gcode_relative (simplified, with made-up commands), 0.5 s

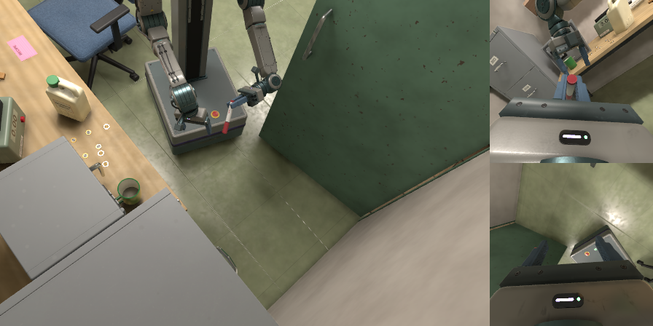R 483 -192 766, 16 19 -97, -57 -78 -25, 94. L 441 -33 800, 24 -97 5, -69 -21 -69, 16. Camera 1104 -472 2057, -30 28 -91, 38 91 16

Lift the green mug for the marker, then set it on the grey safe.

T1 G91 G1 X28.6 Y-84.0 Z-0.7 A-15.1 B-12.7 C-1.7 S94.3
T2 G91 G1 X65.3 Y10.6 Z65.6 A4.2 B16.0 C0.3 S10.1
